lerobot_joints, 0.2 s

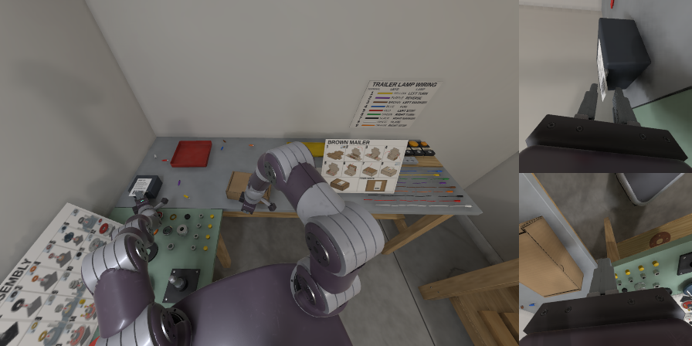R joints -9 11 63 80 35 19 -82, 428 -88 134, 13 21 -97, -85 53 0, 0. L joints 17 80 40 28 9 -47 75, 694 404 77, 90 39 -19, -24 8 -97, 30. Torso joints 853. Base. Camera 18 -22 866, 62 -19 -76, -29 -96 0
{"right_j1.pos": -9.0, "right_j2.pos": 11.0, "right_j3.pos": 63.4, "right_j4.pos": 80.2, "right_j5.pos": 35.4, "right_j6.pos": 18.9, "right_j7.pos": -82.1, "right_grip.pos": 0, "left_j1.pos": 16.6, "left_j2.pos": 80.4, "left_j3.pos": 39.7, "left_j4.pos": 27.9, "left_j5.pos": 9.1, "left_j6.pos": -47.4, "left_j7.pos": 75.2, "left_grip.pos": 31, "t1.pos": 852.8, "forward.pos": 0.0, "left.pos": 0.0, "turn_left.pos": 0.0}

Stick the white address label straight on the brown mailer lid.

{"right_j1.pos": -9.0, "right_j2.pos": 11.0, "right_j3.pos": 63.4, "right_j4.pos": 80.2, "right_j5.pos": 35.4, "right_j6.pos": 18.9, "right_j7.pos": -82.0, "right_grip.pos": 0, "left_j1.pos": 16.6, "left_j2.pos": 80.2, "left_j3.pos": 39.8, "left_j4.pos": 28.0, "left_j5.pos": 9.1, "left_j6.pos": -47.3, "left_j7.pos": 75.2, "left_grip.pos": 0, "t1.pos": 852.8, "forward.pos": -0.1, "left.pos": 0.2, "turn_left.pos": 0.0}
